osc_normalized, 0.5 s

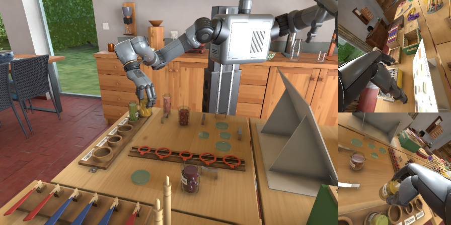R 320 -565 133, 0 0 -100, 90 43 0, 44, tips 16 14 123, 26 74 124, 6 74 124, -13 42 58. L 588 -44 385, 0 0 -100, -100 0 0, 96, tips 17 13 122, 29 -106 123, 6 -107 125, -18 -107 121. Base. Camera 1136 -673 458, -88 22 -41, 25 97 0

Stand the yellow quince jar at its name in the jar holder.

[0.080, -0.517, -0.144, 0.000, -0.001, -0.012, 0.38, 0.000, 0.000, 0.000, 0.000, 0.000, 0.000, 0.000, 0.000, 0.000, 0.000, 0.000, 0.000, 0.000, 0.000, 0.000, 0.000, 0.000, 0.000, -1.00, 0.000, 0.000, 0.000, 0.000, 0.000, 0.000, 0.000, 0.000, 0.000, 0.000, 0.000, 0.000, 0.000, 0.000, 0.000]
